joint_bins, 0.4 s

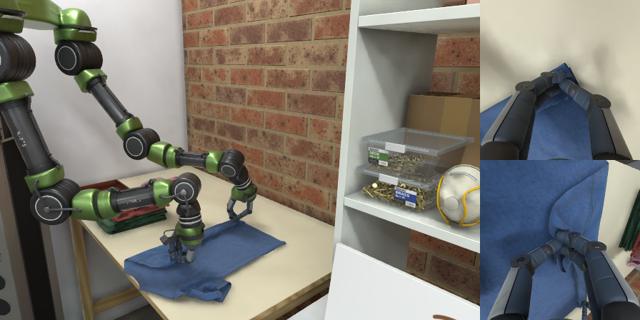R joints -1 8 94 -6 -96 -134, 472 -174 34, -36 39 -85, -58 62 53, 0, tips 0 -6 144, 12 3 146, -12 3 147. L joints -19 33 56 -26 -71 -157, 640 105 31, -25 27 -93, 97 13 -22, 0, tips 0 7 144, 12 -2 146, -12 -4 146. Torso joints 653. Base. Camera 653 -1106 587, 0 96 -27, 100 0 0

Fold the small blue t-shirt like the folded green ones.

125 125 134 119 133 130 1 128 98 143 128 154 138 128 157 140 128 127 131 130 130 129 0 128 157 144 128 99 139 128 101 139 128 128 128 128
